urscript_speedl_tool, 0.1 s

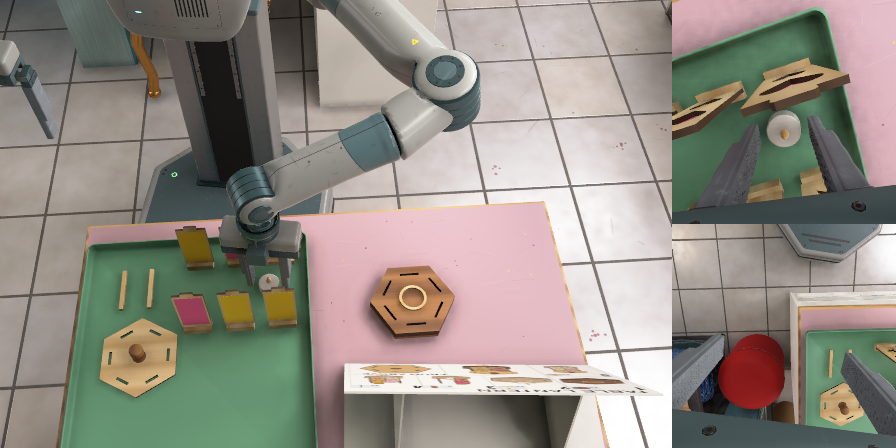R -531 907 795, 0 100 0, 99 0 -11, 128. L -132 1182 667, 0 100 0, 99 0 -11, 52. Base. Camera 2055, -1 83 55, 100 1 0

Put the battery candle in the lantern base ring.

speedl(in_tool([0.000, 0.000, 0.000, 0.00, 0.00, 0.00]), a=5) # right
rq_move(0) # right
speedl(in_tool([0.003, -0.001, 0.006, 0.00, 0.00, 0.00]), a=5) # left
rq_move(151) # left
set_base([0.000, 0.000, 0.00])
